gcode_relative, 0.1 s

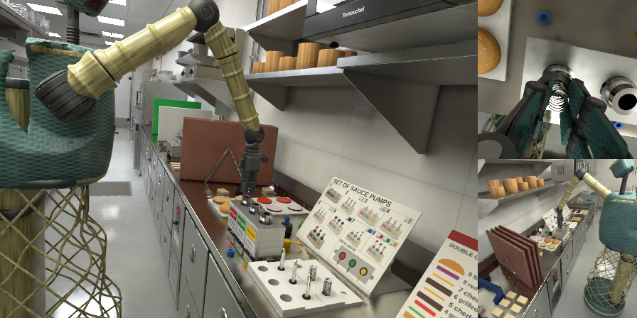R 740 -146 181, 0 1 -100, -3 -100 -1, 19. Base. Camera 294 -1322 544, 31 93 -19, 95 -29 11

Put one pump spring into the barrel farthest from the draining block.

G91 G1 X-0.5 Y0.5 Z-4.2 A0.0 B0.0 C0.0 S37.9
